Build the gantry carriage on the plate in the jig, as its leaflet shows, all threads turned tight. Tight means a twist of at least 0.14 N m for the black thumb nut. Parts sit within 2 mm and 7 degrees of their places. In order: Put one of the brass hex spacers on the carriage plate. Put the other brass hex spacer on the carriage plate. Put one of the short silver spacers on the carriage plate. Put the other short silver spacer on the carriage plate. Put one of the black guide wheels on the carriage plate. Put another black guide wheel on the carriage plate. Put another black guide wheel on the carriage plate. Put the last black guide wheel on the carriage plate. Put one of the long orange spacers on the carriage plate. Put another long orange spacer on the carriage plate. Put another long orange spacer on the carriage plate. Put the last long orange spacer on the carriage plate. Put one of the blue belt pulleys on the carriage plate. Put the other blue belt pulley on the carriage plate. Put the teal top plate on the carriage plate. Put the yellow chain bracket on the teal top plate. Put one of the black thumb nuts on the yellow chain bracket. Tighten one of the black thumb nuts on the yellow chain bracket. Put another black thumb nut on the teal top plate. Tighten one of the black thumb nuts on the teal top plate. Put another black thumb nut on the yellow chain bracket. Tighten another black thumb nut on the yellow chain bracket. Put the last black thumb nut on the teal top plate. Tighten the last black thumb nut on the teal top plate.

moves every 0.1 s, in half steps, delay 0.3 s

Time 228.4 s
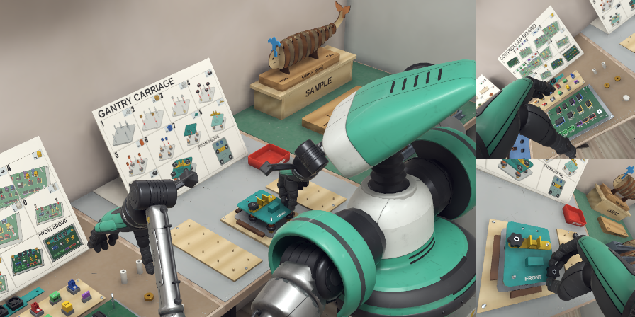C533 R528786652499600500483500599019t514530624i524564625m507565624r490543556l478542551e604715668 L447735539500600500573500432096t515512623i521394624m504394625r487393622l472396602e484741460

R500500500501518498500
hold
R500500500
Rt502509498i499496499m499496499
Rt501503500i500499500m500499500
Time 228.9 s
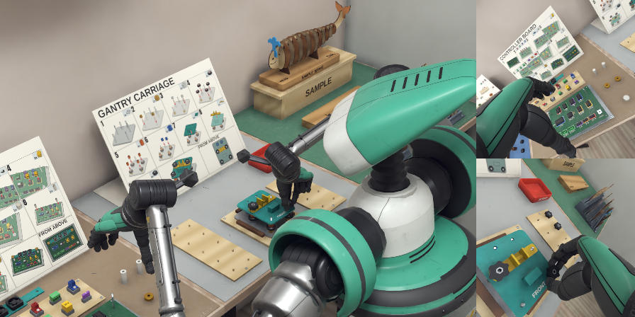C533 R528786652500600500538500593019t515530624i524564625m507565624r490543556l478542551e590715666 L447735539500600500573500432096t515512623i521394624m504394625r487393622l472396602e484740460

Rt500499500i500501500m500501500
Rt500499500i500501500
Rt500498500i500502500m500502500
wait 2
Rt500499500i500501500r500499501l500499501
R500498500t500498500i500501500r500497503
R502486501i500501500m500501500r500498506l501498505
R502474501500492500500t500502500i500497500m500498500r500499509l501498508e508476498
R503480499500456500500t500508500i500491500m500492500e537466502
